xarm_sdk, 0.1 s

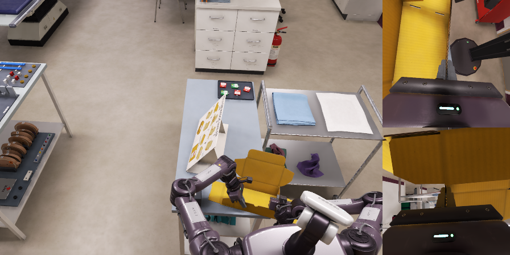R 469 -188 885, 76 -27 -59, 35 94 2, 2. L 457 -7 864, -36 -43 -83, -91 36 21, 3. Base. Camera -213 333 2181, 68 -7 -73, -9 -100 1
right.set_servo_cartesian([468.8, -188.0, 885.2, 178.5, 53.9, 158.4])
right.set_gripper_position(15)
left.set_servo_cartesian([456.8, -7.0, 864.3, 165.9, -31.3, -104.1])
left.set_gripper_position(21)
base.move(0.0, 0.0, 0.0)

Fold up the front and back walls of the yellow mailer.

right.set_servo_cartesian([469.2, -186.2, 877.4, 179.8, 56.7, 159.2])
right.set_gripper_position(6)
left.set_servo_cartesian([459.5, -7.6, 863.4, 166.1, -31.6, -103.4])
left.set_gripper_position(3)
base.move(0.0, 0.2, 0.0)
